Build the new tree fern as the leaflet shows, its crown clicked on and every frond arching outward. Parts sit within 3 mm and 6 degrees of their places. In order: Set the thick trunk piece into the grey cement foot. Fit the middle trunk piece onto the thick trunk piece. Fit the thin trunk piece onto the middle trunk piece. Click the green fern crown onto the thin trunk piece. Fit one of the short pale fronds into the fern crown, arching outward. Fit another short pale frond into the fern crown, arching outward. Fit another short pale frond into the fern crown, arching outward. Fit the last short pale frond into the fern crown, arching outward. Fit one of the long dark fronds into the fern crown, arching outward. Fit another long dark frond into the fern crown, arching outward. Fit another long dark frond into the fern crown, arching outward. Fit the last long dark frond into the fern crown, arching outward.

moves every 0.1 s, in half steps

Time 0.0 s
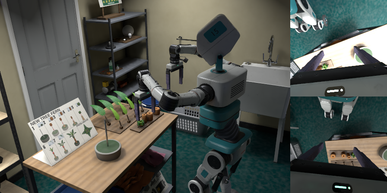C524 R544689707500600500431500428128e600639754 L492705632500600500431500428128e523649565

R500500500500500500460
R500498500500498500460
R498496502500496500460
R496496504502492502500
R494500506504486504460
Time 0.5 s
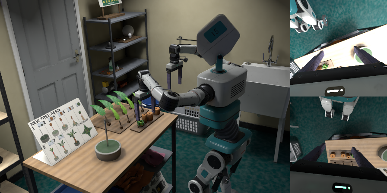C524 R544688708499600501433500426100e600639754 L492705632500600500431500428128e523649565

R489510515506468506471
R480520526513448509500
R475528534517434509500
R473534538521426508500
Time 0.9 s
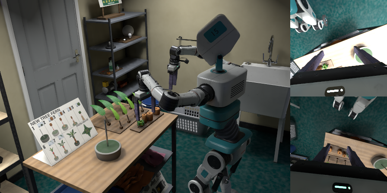C524 R540692713492599508464504407071e600642756 L492705632500600500431500428128e523649565

R471540538525424506500e505516514
R471542536526424504500e505514512
R471540536528424502500e505516514
R471542538530426502500e505516514
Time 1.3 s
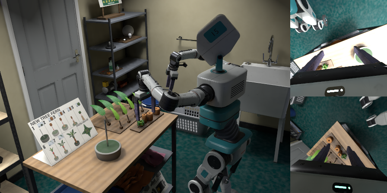C524 R533701721481596519520523405071e601646759 L492705632500600500431500428128e523649565

R471544538532426500500e505514512
R473544536534426495500
R473544536538428493500
R473546538540430493500
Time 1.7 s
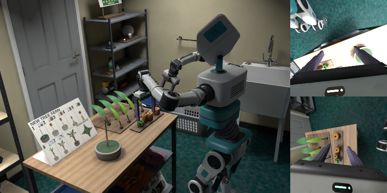C524 R527711730470590530567543439071e602649761 L492705632500600500431500428128e523649565

R471546536541432491500
R471546536543434489500
R473546536545436486500e496502496
R473548536547436484500e494502494
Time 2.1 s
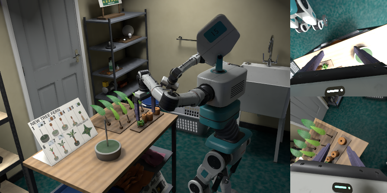C524 R520721738459582540588546496071e601651761 L492705632500600500431500428128e523649565

R473548536547438482500e491504493
R473550536549442480500
R473552536552444478500
R473556534552446478500
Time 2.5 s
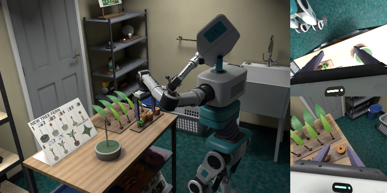C524 R514733746450572549583523550071e598653759 L492705632500600500431500428128e523649565

R478550528543456481500
R487540519529472488500
R493524511516486495500
R498510502506494498500
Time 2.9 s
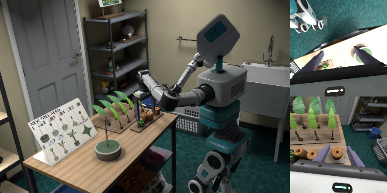C524 R510742750445564553570500572071e595656756 L492705632500600500431500428128e523649565

hold
hold
R498504502
R492534505
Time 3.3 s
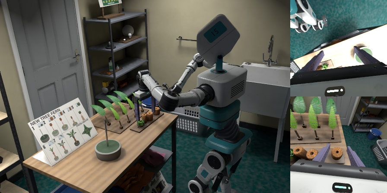C524 R510742751445564553569500572071e595657756 L492705632500600500431500428128e523649565

R488564507
R490570507
R494560504e496560502
R498542502e504548506
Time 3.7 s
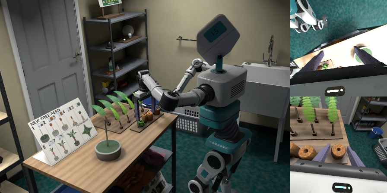C524 R508756752445564553569500572071e592668755 L492705632500600500431500428128e523649565

R500526502
R500512500
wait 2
R500500500500500500475
hold
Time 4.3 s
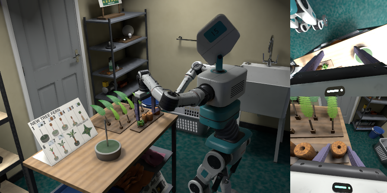C524 R508759752445564553569500572071e593672755 L492705632500600500431500428128e522649565

R500502500
hold
hold
hold
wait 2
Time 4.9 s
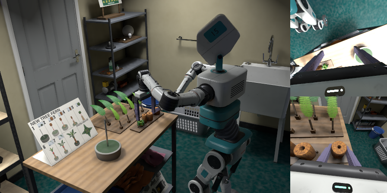C524 R508760752445564553569500572056e592672755 L492705632500600500431500428128e522649565

R500478500
R500454500
R498430498
R493418490
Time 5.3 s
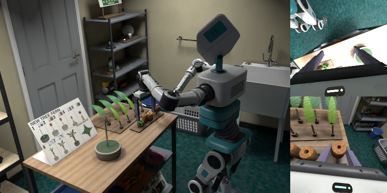C524 R508751752445564553569500572056e594666756 L492705632500600500431500428128e522649565

R482422473
R471438460
R480464471
hold
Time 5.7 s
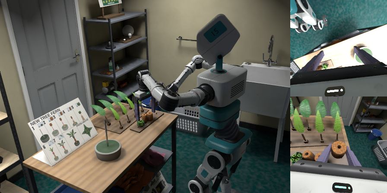C524 R504737745445565553569499572056e592659753 L492705632500600500431500428128e522649565

hold
hold
R498500498
Re498492494 B501500505
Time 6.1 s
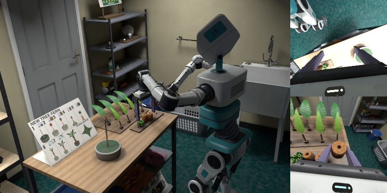C524 R504737745445564553569500572056e592659753 L492705632500600500431500428128e522649565

R500500500 B502500512
B503500521
L500500498 B504500530
R500500498 B505500539
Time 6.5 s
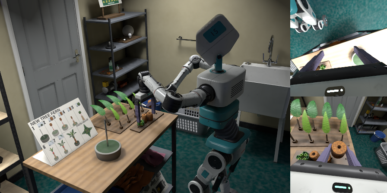C524 R498737739442564550565500576056e585658751 L493705625500600500435500424128e527649559

B507500546
R498500498 B508501553
B509501559
R500500498 L500500498 B509501565
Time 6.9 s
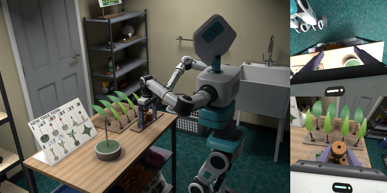C524 R483737720435564540552500586056e568658746 L497705607500600500448500414128e542649548

L502500498 B510500569
B510500573
R500500500 B511501577
R500500498 B512501579
